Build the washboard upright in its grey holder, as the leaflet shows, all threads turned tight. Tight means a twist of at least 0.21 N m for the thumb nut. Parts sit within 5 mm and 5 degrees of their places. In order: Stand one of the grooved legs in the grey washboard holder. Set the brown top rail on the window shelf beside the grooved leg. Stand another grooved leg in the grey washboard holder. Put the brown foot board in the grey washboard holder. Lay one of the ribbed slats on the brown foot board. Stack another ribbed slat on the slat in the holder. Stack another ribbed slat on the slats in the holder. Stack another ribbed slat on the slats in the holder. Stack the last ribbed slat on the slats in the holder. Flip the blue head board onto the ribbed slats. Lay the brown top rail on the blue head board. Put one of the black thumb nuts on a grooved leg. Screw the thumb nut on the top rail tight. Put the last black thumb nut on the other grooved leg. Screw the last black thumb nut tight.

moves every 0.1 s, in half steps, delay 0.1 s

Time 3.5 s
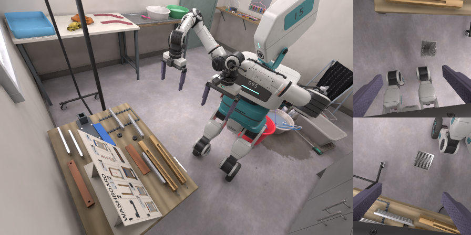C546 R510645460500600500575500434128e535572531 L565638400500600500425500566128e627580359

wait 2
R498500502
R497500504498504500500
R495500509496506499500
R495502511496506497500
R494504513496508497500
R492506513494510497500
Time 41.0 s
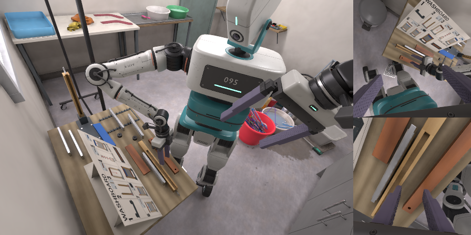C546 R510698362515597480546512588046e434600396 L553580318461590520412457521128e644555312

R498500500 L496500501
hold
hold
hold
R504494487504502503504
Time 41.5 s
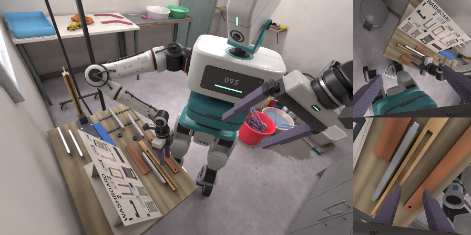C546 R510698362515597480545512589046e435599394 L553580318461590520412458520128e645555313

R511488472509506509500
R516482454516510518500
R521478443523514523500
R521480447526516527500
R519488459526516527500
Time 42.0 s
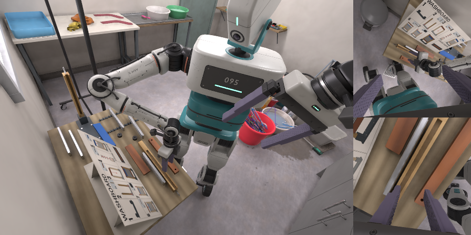C546 R514694351500600493551506586050e443599375 L553580318461590520412458520128e645555313

R514494468525516525500
R511496472525516525500
R511496474526516527500
R513498476526516527500
R513498474525516525500
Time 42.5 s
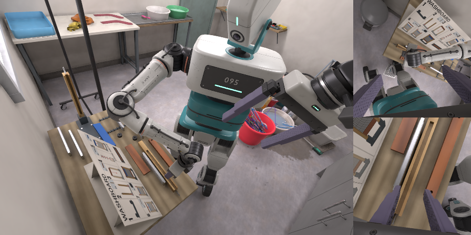C546 R517692343476595519563500577050e465600353 L553580318462590520412458520128e645555313

R511496474525516525500
R511496472525516525500
R512498470523516525500
R510504470521514525500
R506512471519512522500
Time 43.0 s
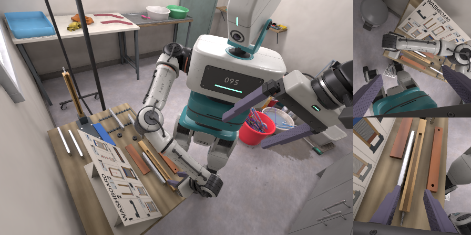C546 R521692336460579546574498567050e489606344 L553580318462590520412458520128e645555313

R501518480510508513500
R499518490503504506500
R496514497
R498506498
hold
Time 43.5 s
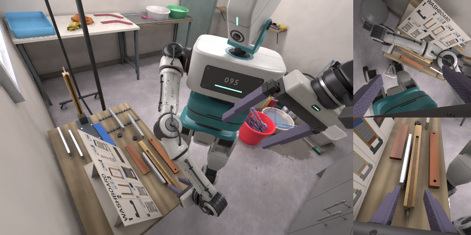C546 R522695333457572555578500563050e506611344 L553580318461590520412458520128e645555313

hold
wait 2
R498508500
R496518502
R495528505
R493534507
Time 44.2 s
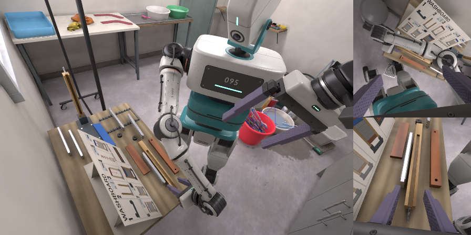C546 R521697333456572554578500563050e506612345 L553580318461590520412458520128e645555313

R491536509
R493534509
R495526507
R497518504
hold
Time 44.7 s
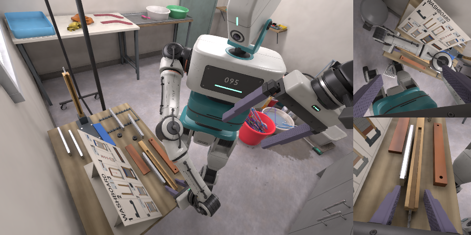C546 R519705335456572554578500563050e508617347 L553580318461590520412458520128e645555313

hold
R500500500500500500460
R500500500500500500460e504494498
R500500500500500500460e505494495
hold
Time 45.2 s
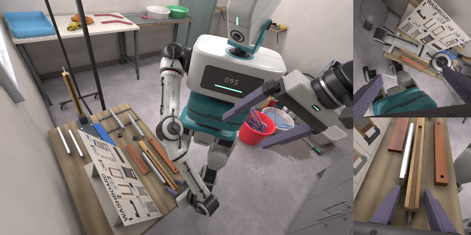C546 R519707335456572554578500563050e508618347 L553579318461590520412458520128e645555313

R500500500500500500460
R500500500500500500474
R500498500
R500490500
R500478500
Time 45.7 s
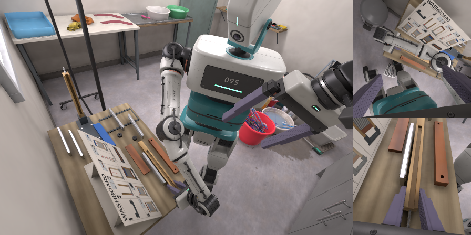C546 R519706335456572554578500563026e508617347 L553580318461590520412458520128e645555313

R500462502
R500450502
R498456500
R500470500502500502500
hold
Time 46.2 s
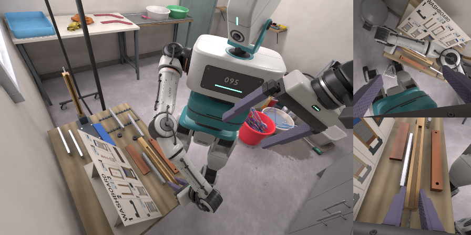C546 R519696335457572553578500563025e501611345 L553580318461590520412458520128e645555313

R500496500
hold
hold
R496484501500498498500
R492466501495496493500
R484442500492496487500
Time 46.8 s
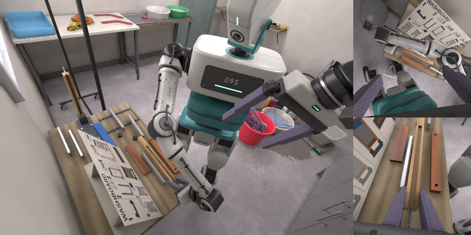C546 R519694335456573553577500563025e499610344 L553580318461590520412458520128e645555313

R478424501490494481500e409436500
R476414501489494479500e408430508
R478412501489494479500e415434517
R478410501489492479500
R478412501490492481500
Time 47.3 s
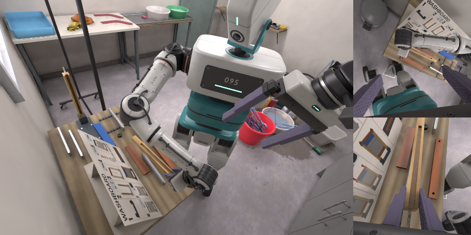C546 R514675335468585541573495568025e475593346 L553579318461590520412458520128e645555313

R478412501490492481500
R478412501489492479500
R478412501489492479500
R480416501490494481500
R484434500492496485500e462466537
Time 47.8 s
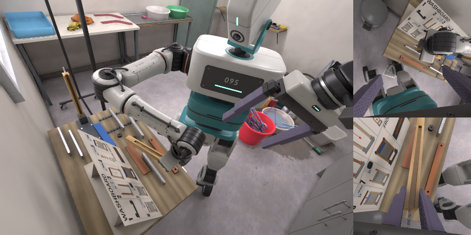C546 R508650335484595527565490575025e456580357 L553580318461590520412458520128e645555313

R490458499495496491500
R496480501
R498494500
hold
hold
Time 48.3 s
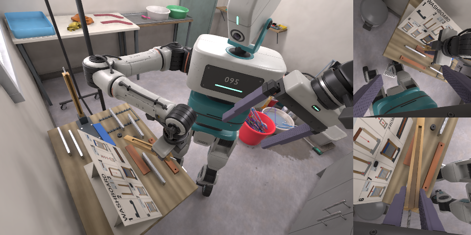C546 R505640335491597522562488577025e450575363 L553580318461590520412458520128e645555313

B500500499
B501500492
B504500480
L498500500 B507500465
B509499452
R498500500 B511499442
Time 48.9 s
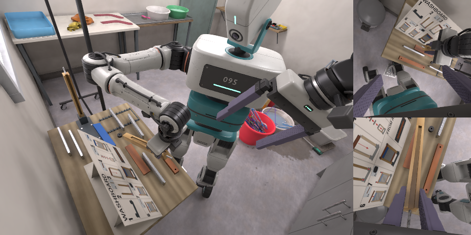C546 R500640337492597523567489574025e447575369 L548579318462590522413458525128e639555307

L496500501 B513499434
L498500500 B514500429
R498500500 B514499428
B513499430
B512499434
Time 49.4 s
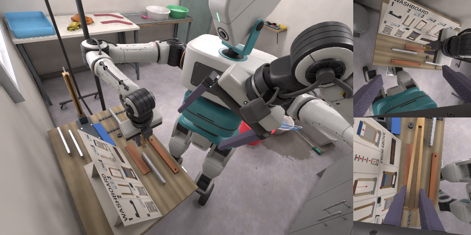C546 R481640350498597524583488555025e437575394 L522580319469590531422458546128e608555286

B511500441
R502498500 B510500451
B507500464
B504500478
R502498500
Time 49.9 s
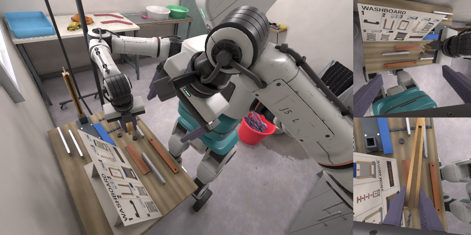C546 R468640364503597524592488536025e434575416 L502580326477590536433458561128e579555276

L504500499
hold
hold
hold
R490492503496498499500
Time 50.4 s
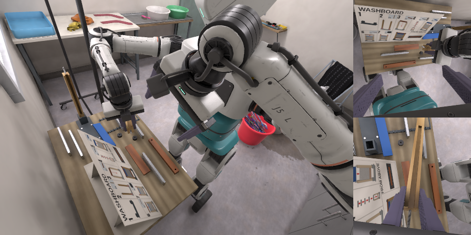C546 R468640365503597524593488535025e434575417 L501580326477590537434458562128e578555275

R477482507487496496500
R459472513479494493500
R446462519472492489500
R438456522470492488500
R438454522470490488500
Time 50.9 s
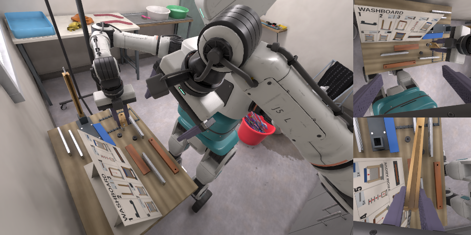C546 R460634367508599508591490541025e433575433 L501580326477590537434458562128e578555275

R438456520468490488500
R438454522468490488500
R438452522468490488500
R440454520468490488500
R440458522468490488500
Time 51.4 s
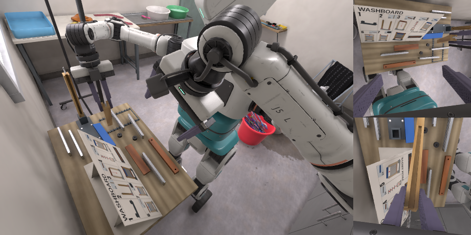C546 R443622373521595478585494552025e437577460 L501580326477590537434458562128e578555275

R440462522468492488500
R442472522468492488500
R446482521468490490500
R452494520473490491500
R460502517477494493500
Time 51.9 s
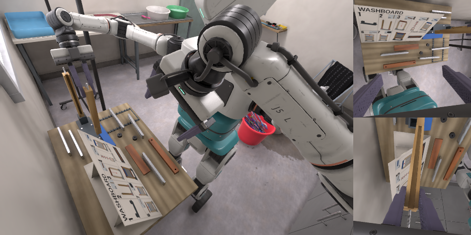C546 R427613379534581453580501560025e442580472 L501580326477590537434458562128e578555275

R477512509487496496500
R490516503496498499500
R498510500
R500502500500500500500
hold
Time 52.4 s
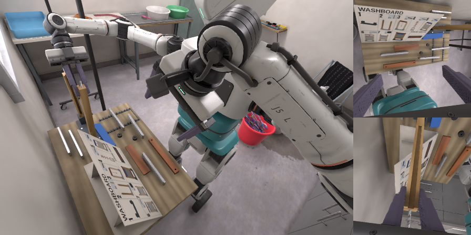C546 R421615381539574445578505563025e443581473 L501580326477590537434458562128e578555275

hold
R512502498499500504500
R524504497499500508500
R534504498501500510500
R540504495502498512500
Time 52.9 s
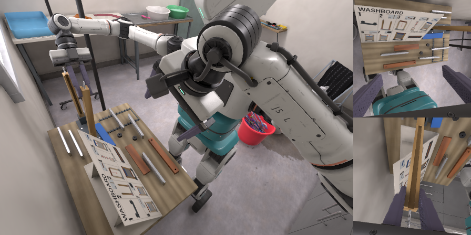C546 R424616381536575445577509563025e445581476 L501580326477590537434458562128e577555275

R540506495500498514500
R534508496500500512500
R522512497501500506500
R508514499
R500514500
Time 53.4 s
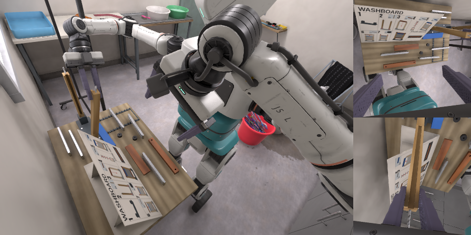C546 R433618380529579446576516563025e449580481 L501580326477590537434458562128e577555275

R500510500
R504504499
R506504499
R510504499
R510504499
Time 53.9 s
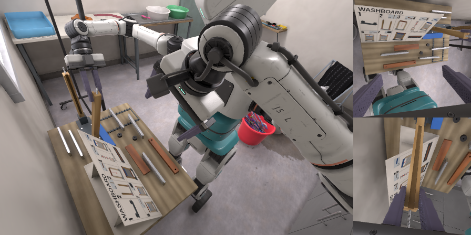C546 R433620380528579446576516563026e449581482 L501580326477590537434458562128e578555275

R502502500499500494500
R492500501499500490500
R482498502499500490500
R478498503498500488500
R476498501498500486500
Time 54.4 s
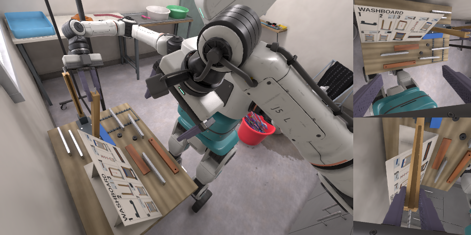C546 R431620380532577445577513563026e448581481 L501580326477590537434458562128e578555275

R476498501498500488500
R476498501498500488500
R476498501498500488500e486498482
R476498503498500488500
R480500503499500490500
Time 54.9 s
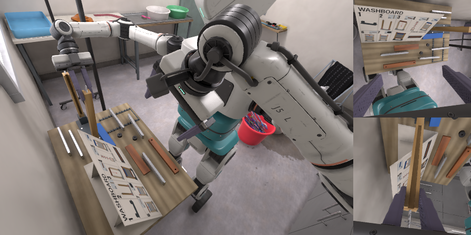C546 R424620381540573445578506563026e445582476 L501579326477590537434458562128e578555275

R482502502499500492500
R482502500499500492500
R482504500499500492500
R484504500499500494500
R490506501
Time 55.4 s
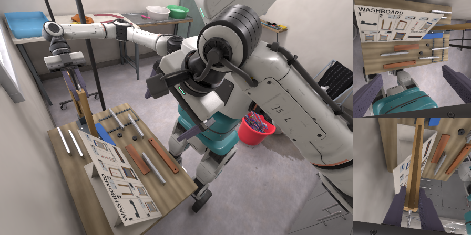C546 R419621381545570444578501563025e442582472 L501580326477590537434458562128e578555275

R494506501
hold
hold
R500500500
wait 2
R498504500
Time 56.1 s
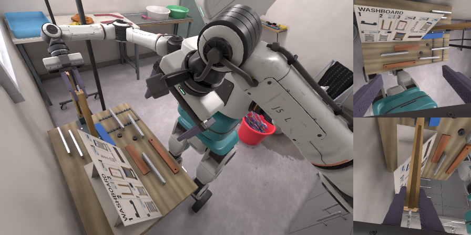C546 R418622381545569444578500563025e442583470 L501580326477590537434458562128e578555275

R500512500
R500522500
R500528500
R500530500
R498530500
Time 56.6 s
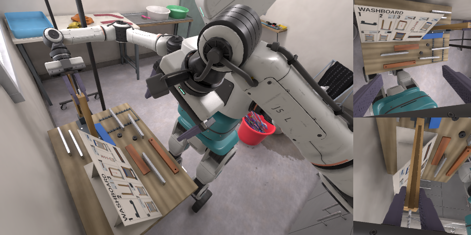C546 R418627381545569444578500563026e442584471 L501580326477590537434458562128e578555275

R500526500
R500520500
R500512500
R500506500
hold
hold
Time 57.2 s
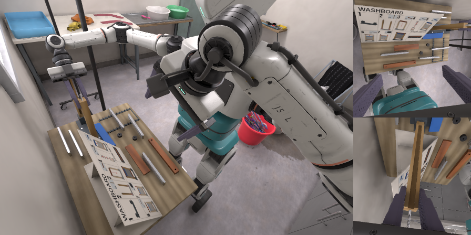C546 R418632381545569444578500563025e442585471 L501580326477590537434458562128e578554275

R500500500
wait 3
R500500500500500500523 L495516507498506502460
L490536515497514504460
R498490502 L482562529493524507460
R496476502 L475584538489530511500
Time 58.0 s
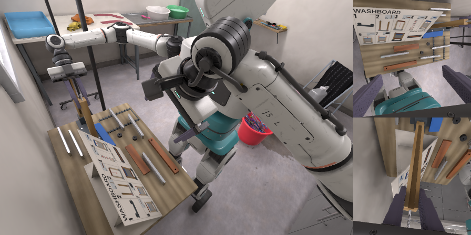C546 R418632381545569444578500563025e442585471 L500585329477590537440457567118e577556275

R493450507 L469594542489534511460
R493430511 L469596542489536511469e462536503
R496418515504496503500 L471596542490536513500
R501414520509492507500 L471594542490536513500
R508412527514488514500 L471594540489536511500
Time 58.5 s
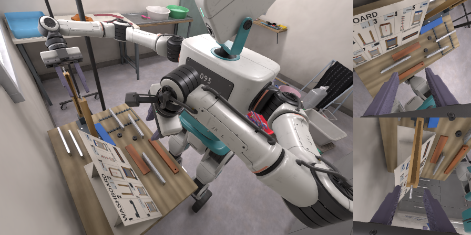C546 R416615384545571446577500564048e442582470 L492611340479591535470460587057e567567275

R512414533516486518500 L469594540489536511500
R512432529516488514500 L469594542490534513500
R509456519511492511500 L471594542490534513500e460540519
R503478510505494505500 L471596542490536513500e457538526
Re500492498 L469594540490536513500
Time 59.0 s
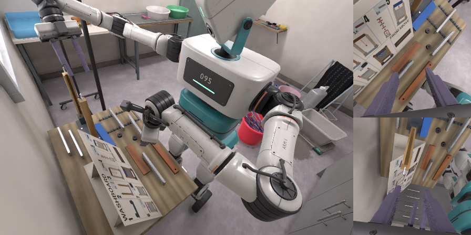C546 R419597391539583460570502571048e439576466 L484637352480593533506468595057e554579280

L469594540490534513500
L469594540490534513500
L469596542490536513500
L469594542490536513500
L469594540487534512500
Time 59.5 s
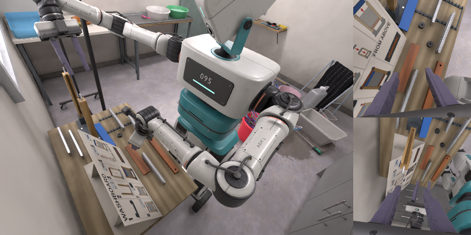C546 R419597391540583460569501572048e439575466 L475663363481593530541480589057e543592289

L469594540488534514500
L469594542490534513500e467540555
L471594540490534513500
L472592536489532511500
L476584531491528509500
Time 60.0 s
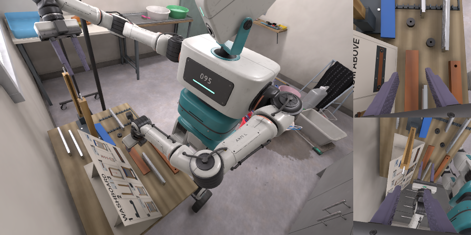C546 R419597391540583460569501572048e439575466 L467689375480594527570495571057e533604304

L482562518495518507500
L493540507499506504500
L498518500
L498504500500500502500
hold
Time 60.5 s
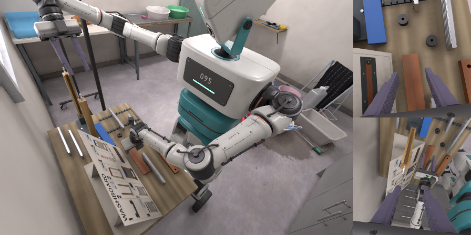C546 R419597391540582460569501572048e439575466 L464701379479594527578500563057e531612313

hold
L500506502
L500514502500502500500
L499524504
L497530504
L497526504
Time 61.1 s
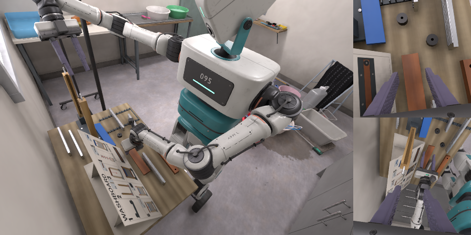C546 R419597391540582460569501572048e439575466 L464704379479594527578500562057e531614315

L498516502
hold
L500502500
hold
L500500500500500500460
L500500500500502498460
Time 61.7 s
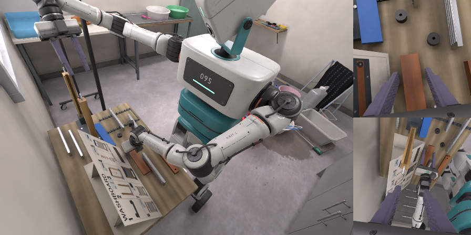C546 R419597391540582460569501572048e439575466 L463708380479594527578500562057e531616317

L500500500500500498460
L500502500500500500500e496494501
hold
L502500502500500500460
hold
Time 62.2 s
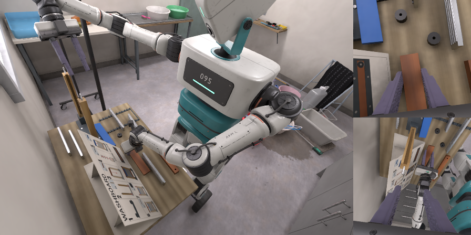C546 R419597391540582460569501572048e439575466 L463708379479594527579500562039e531615317

hold
L500496500
L500486500
L500470500
L500456500
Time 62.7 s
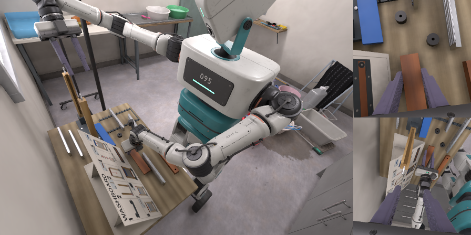C546 R419597391540582460569501572048e439575466 L463706380479594527579500562039e531615317

L498454500
L498464500
L500478500
hold
hold
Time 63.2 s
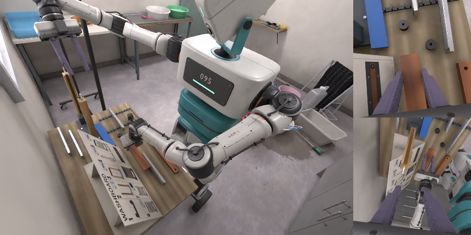C546 R419597391540582460569501572048e439575466 L463697380479594527579500562039e530610313

hold
L497484492504494501500
L492464483508488503500
L486438470513478506500e520474449
L481418460517470510500e530468436
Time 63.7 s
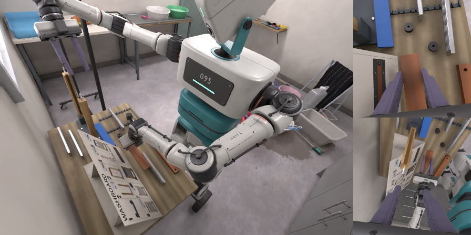C546 R419597391540582460569501572048e439575466 L462692377475592529574499567039e531609310

L478406454520466512500e538470433
L478404452522466511500e539474441
L478404452522466511500e541478446
L476404453521466509500e540478452
L478406452521464509500e535480461
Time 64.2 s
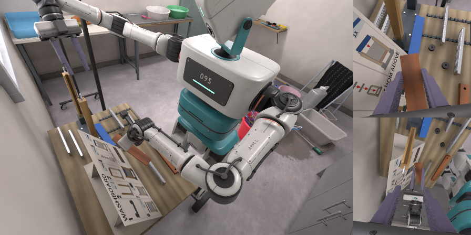C546 R419597391540582460569501572048e439575466 L456666365456583535550490586039e541601293

R502500498502502500486 L478406452522464511500e538480463
R508502485503508494500 L478406452522466511500
R518506469506516487500 L477404450520466512500
R530514448511530478500 L477404448520466512500
R541516430515542472500 L477406448522464511500
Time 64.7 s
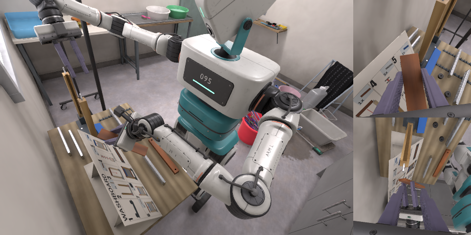C546 R422598387542581459576494565034e439576464 L450640351436570532521476595039e551596283

R548518421516546470500 L479404448522464511500
R548518419516546468500 L479404448520466512500e518480486
R546518419516548466500 L477408445520464512500e515482488
R546518419516548466500 L474416443522464511500e509488493
R546518417516548466500 L471436429524462513500e511504494
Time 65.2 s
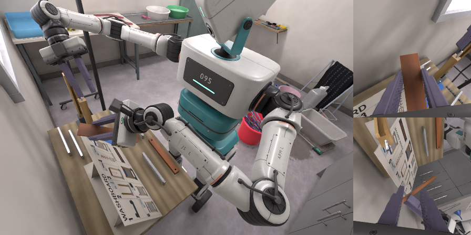C546 R434603365546575452589461525034e437578460 L444614337420557520492458590039e556591279

R546518417516548468500e493500479 L465458420524460513500e510514497
R544518420516546468500e493500477 L471480431517468510500
R541516424514544470500e493504475 L480490452511478507500
R533514441511536476500e496500482 L489496475507488505500
R521510461506524483500
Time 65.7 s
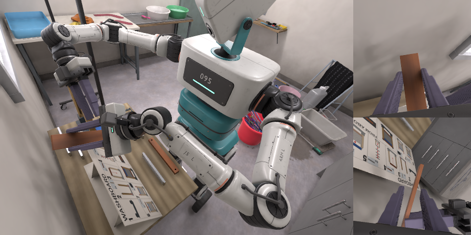C546 R446608343545569444575436481034e435578453 L437606320412548505473442577039e558593279

R510502481503512492500
hold
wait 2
L500500500
R500502500
R501508496
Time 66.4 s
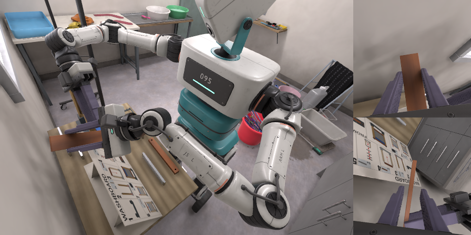C546 R448608340544568442569433474034e434578451 L437606320412547505473442576039e558594279

R505514489
R512522480
R515530476500500502500
R515530476
R516524480
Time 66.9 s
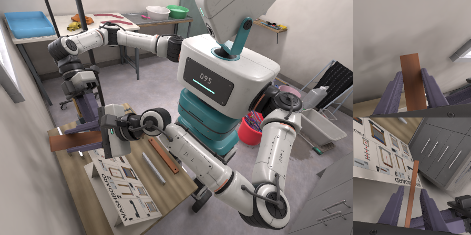C546 R451614335544568442570433474034e434580448 L437606319412547505473442576039e558594279

R512518484
R507512491
R503506496
hold
hold
